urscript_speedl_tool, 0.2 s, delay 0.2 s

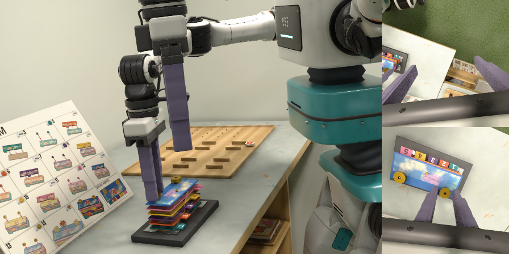R -119 364 977, 0 100 0, -22 0 -98, 33. L -37 172 704, 0 100 0, 8 0 -100, 128. Base. Camera 462, -3 23 97, 99 11 0

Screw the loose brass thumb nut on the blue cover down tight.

speedl(in_tool([0.000, 0.000, 0.000, 0.00, 0.00, -0.19]), a=5) # right
rq_move(189) # right
speedl(in_tool([0.000, 0.000, 0.000, 0.00, 0.00, 0.00]), a=5) # left
rq_move(0) # left
set_base([0.000, 0.000, 0.00])
